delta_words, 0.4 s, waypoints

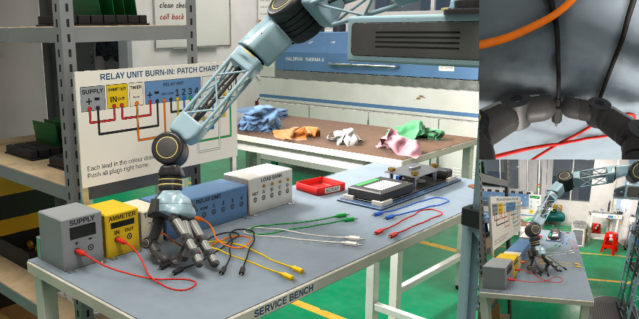R -176 563 1445, 0 93 -36, 84 -20 -51, 4, tips 0 -16 158, 30 111 169, 0 12 160, -30 111 168. Base. Camera 571, 0 21 98, 100 1 0

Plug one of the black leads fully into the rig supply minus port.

R right 7 up 9 away 12 tipaway 0 close 4t500504497i500497502m500492495r500489506 B500500500
